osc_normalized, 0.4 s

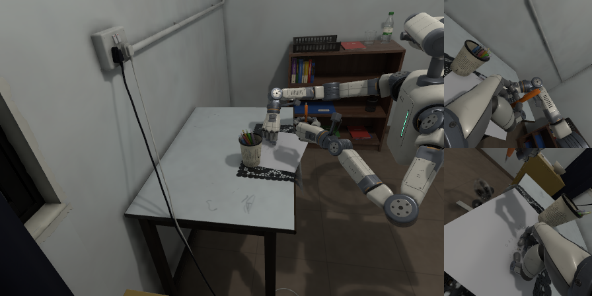R 550 -112 746, 1 1 -100, 7 100 1, 6, tips 18 32 106, 18 62 107, 6 44 74, -10 40 66, -22 39 60. L 427 -38 913, 1 -100 -2, -100 -1 2, 0, tips 20 -35 106, 19 -55 108, 6 -45 63, -10 -43 56, -22 -42 51. Camera 499 1003 1439, 22 -82 -53, -97 -21 -9

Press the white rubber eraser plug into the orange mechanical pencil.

[0.002, 0.003, 0.020, 0.000, 0.000, 0.000, 0.84, 0.000, 0.000, 0.000, -0.002, 0.006, 0.005, 0.000, 0.000, 0.000, 0.000, 0.000, 0.000, 0.000, 0.000, 0.000, 0.000, 0.000, 0.000, 0.000, 0.000, 0.000, 0.99, 0.000, 0.000, 0.000, 0.000, 0.000, 0.000, 0.000, 0.000, 0.000, 0.000, 0.000, 0.000, 0.000, 0.000, 0.000]
